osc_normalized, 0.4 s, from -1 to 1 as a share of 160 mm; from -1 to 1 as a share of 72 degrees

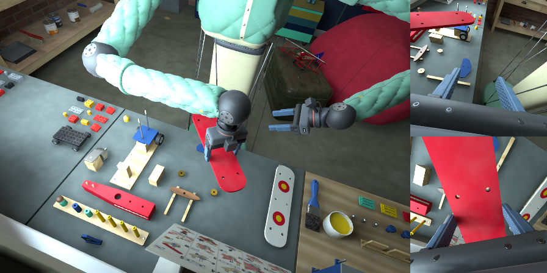R 658 142 246, 0 0 -100, -63 78 0, 84. L 441 278 251, 0 -87 -50, -100 0 0, 68. Base. Camera 1080 187 854, -60 -15 -78, -35 93 9

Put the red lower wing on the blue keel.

[-0.155, -0.554, 0.001, 0.001, 0.000, 0.208, -0.35, 0.000, 0.000, 0.000, 0.000, 0.000, 0.000, -0.23, 0.000, 0.000, 0.000]
